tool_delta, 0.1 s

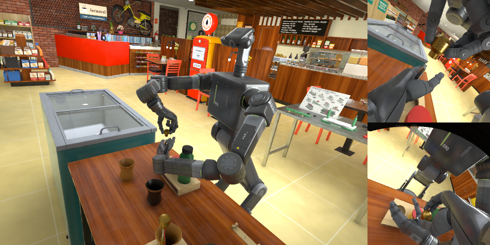R -39 443 937, 1 100 0, 94 -1 34, 20, tips 15 28 124, 24 63 126, 6 62 125, -11 43 56, -22 42 51. L 5 567 988, 64 31 70, 73 5 -69, 51, tips 70 -63 104, 25 -129 111, 3 -129 121, -15 -109 120, -33 -95 106. Base. Camera 703, 4 38 92, 100 -10 0

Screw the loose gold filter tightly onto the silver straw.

R500500500500500500485t503523492i497486495m500491496r500500500l500500500 L500500500500500500478t487460470i501487488m501477483r498466479l494475482 B500500500
